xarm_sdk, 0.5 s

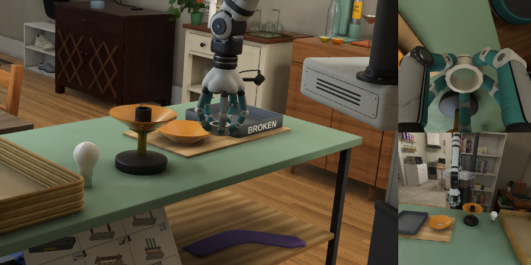R 469 247 105, 0 1 -100, -57 82 1, 46, tips 0 -31 146, 29 -10 146, 18 25 146, -18 25 146, -30 -10 146. Camera -991 922 554, 88 -37 -28, -37 -93 7
arm.set_servo_cartesian([469.4, 247.3, 105.4, 179.7, 0.2, -145.4])
arm.set_gripper_position(246)
arm.move_thumb(0.0, -30.6, 145.9)
arm.move_index(29.4, -9.5, 146.5)
arm.move_middle(18.1, 24.6, 146.4)
arm.move_ring(-18.3, 25.5, 146.3)
arm.move_little(-30.1, -9.7, 145.7)

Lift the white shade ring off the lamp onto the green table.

arm.set_servo_cartesian([467.7, 235.1, 22.9, 180.0, -0.1, -170.7])
arm.set_gripper_position(165)
arm.move_thumb(0.0, -16.9, 139.6)
arm.move_index(7.3, -1.9, 135.9)
arm.move_middle(5.8, 5.8, 136.4)
arm.move_ring(-6.3, 7.2, 136.4)
arm.move_little(-11.9, -2.1, 136.7)
